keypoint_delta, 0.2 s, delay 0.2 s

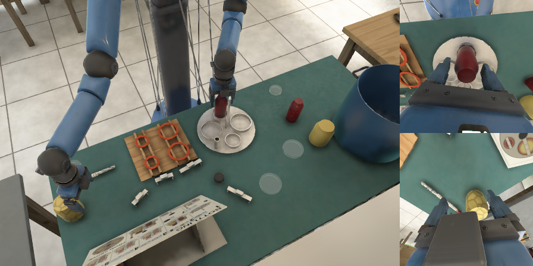R -383 882 348, 0 100 0, -7 0 -100, 94. L 86 909 763, 0 100 0, 98 0 19, 72. Base. Camera 1013, 0 83 55, 100 0 0

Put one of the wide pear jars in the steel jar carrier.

R492496498 L500489501500501500500501500 B500500500
